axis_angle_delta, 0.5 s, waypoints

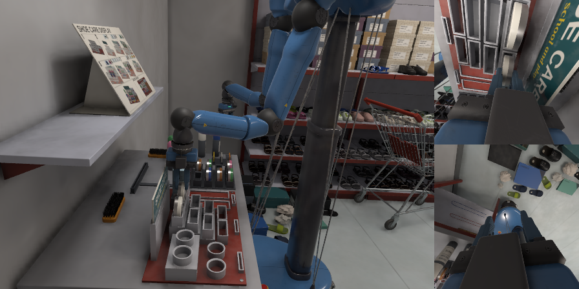R 295 -484 927, 1 0 -100, -79 -62 -1, 59. L 468 390 960, 0 0 -100, 100 0 0, 21. Base. Camera 381 1239 1421, -2 -94 -35, -100 0 5

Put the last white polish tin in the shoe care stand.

right position: 0.0 0.0 0.0
left position: 0.0 0.0 -0.7; rotation: -0.91 -0.41 -0.08 0.4; gripper: 3.1
base: 0.0 0.0 0.0
